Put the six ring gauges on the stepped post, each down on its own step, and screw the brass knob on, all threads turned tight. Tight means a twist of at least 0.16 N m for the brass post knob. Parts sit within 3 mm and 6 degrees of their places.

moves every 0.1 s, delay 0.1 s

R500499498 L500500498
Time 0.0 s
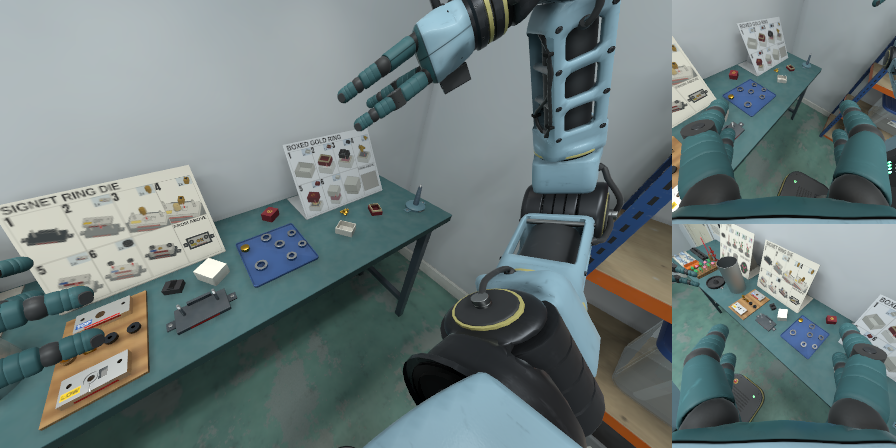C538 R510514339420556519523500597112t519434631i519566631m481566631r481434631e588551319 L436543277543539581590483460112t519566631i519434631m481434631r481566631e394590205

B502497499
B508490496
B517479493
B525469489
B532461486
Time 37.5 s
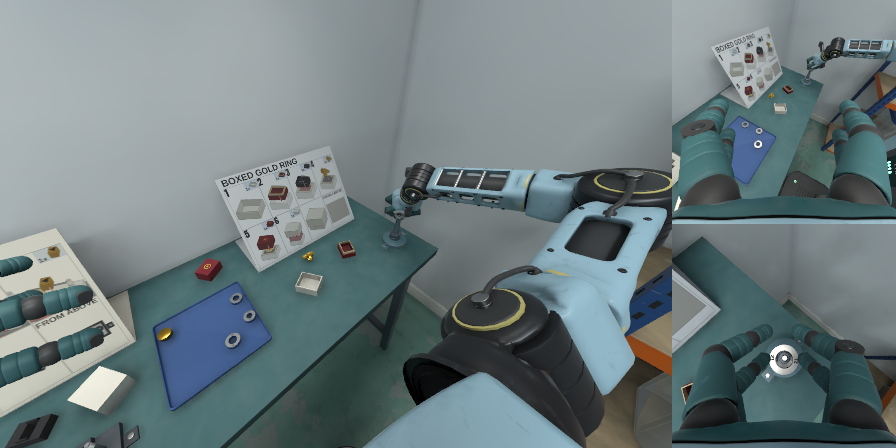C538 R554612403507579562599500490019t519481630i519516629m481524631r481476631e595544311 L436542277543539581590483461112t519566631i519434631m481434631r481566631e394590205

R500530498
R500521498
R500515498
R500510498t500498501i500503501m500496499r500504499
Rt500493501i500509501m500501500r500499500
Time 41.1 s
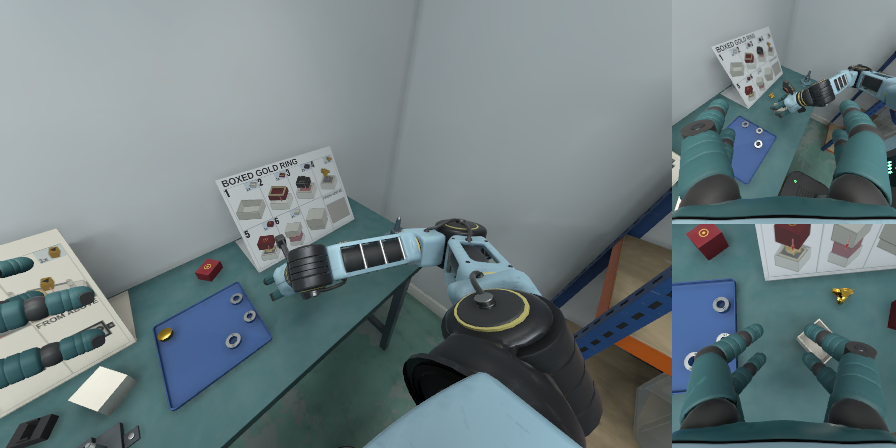C538 R466616334464579549580499560042t519471631i519529631m481529631r481471631e557582331 L436543277543539581590483461112t519566631i519434631m481434631r481566631e394590205

R447507457500486501500
R447508457499486501500
R449508458499487501500
R456507464499489501500
R465505471500491501500
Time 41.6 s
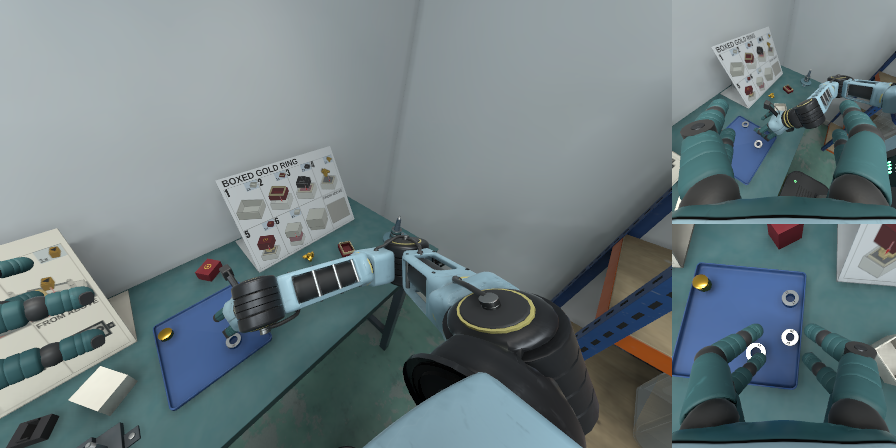C538 R441620315455580540566500575042t519471631i519529631m481529631r481471631e534590329 L436543277543539581590483461112t519566631i519434631m481434631r481566631e395590205

R478502481500494501500
R489501490500496501500
hold
hold
hold
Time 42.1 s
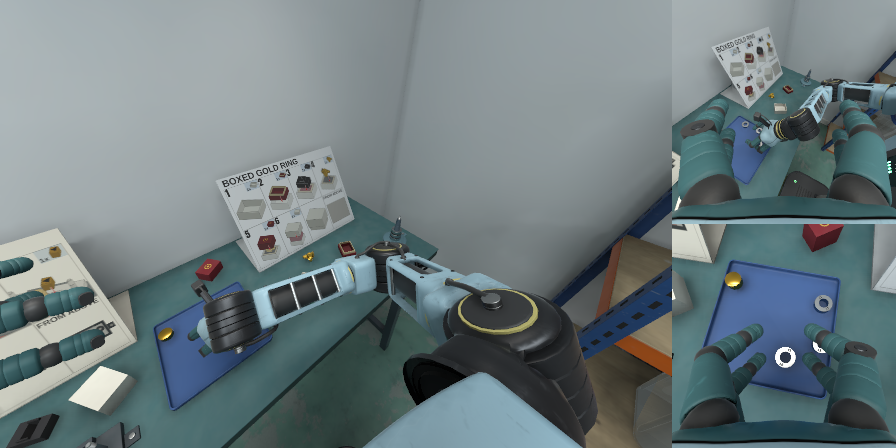C538 R437620312452579538562500578042t519471631i519529631m481529631r481471631e529591327 L436543277543539581590483461112t519566631i519434631m481434631r481566631e394590205

hold
hold
hold
R502500500
hold
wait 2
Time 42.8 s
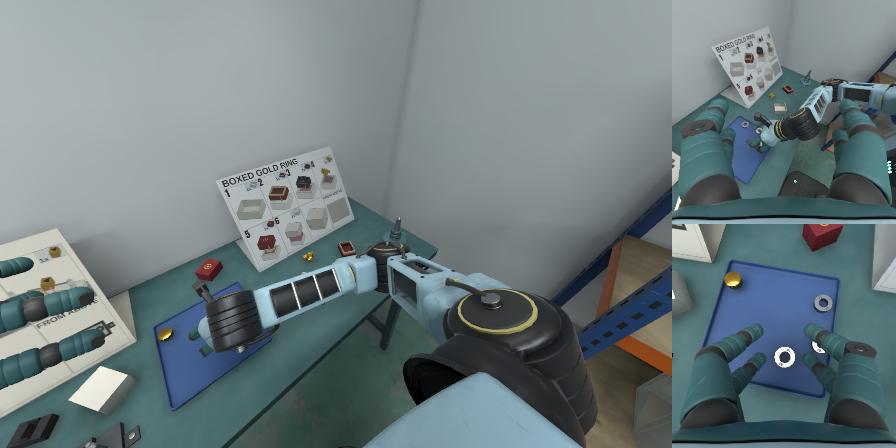C538 R437621312452579538562500578042t519471631i519529631m481529631r481471631e529591328 L436543277543539581590483460112t519566631i519434631m481434631r481566631e394590205

R501513501
R501526501
R501534501
R501532501500500500500
R501522500
R501512500t500506500i500494500m500495500r500506500
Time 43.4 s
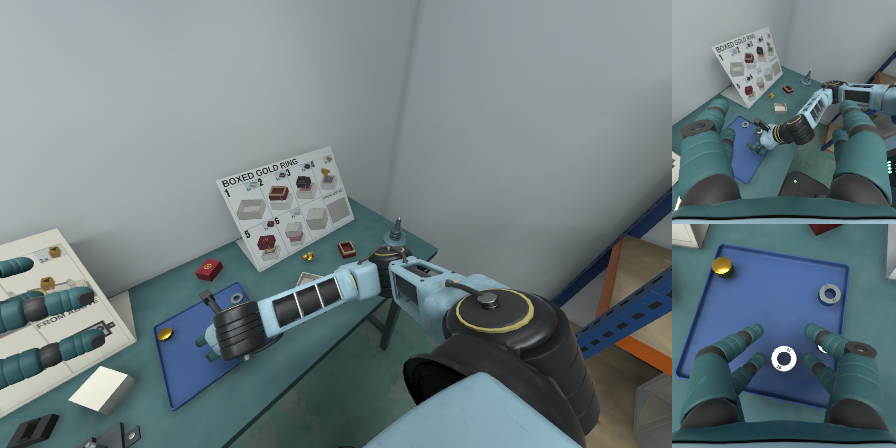C538 R437631313453579538562500578042t519471631i519529631m481529631r481471631e531595326 L436543277543539581590483461112t519566631i519434631m481434631r481566631e394590205

R501505499t500512500i500488500m500489500r500512500
R501503499t500512500m500489500r500512500
Rt500506500i500495500m500491500r500505500
R501500500i500498500m500499500r500502500
R501489500t500502499i500496499m500494498r500507498
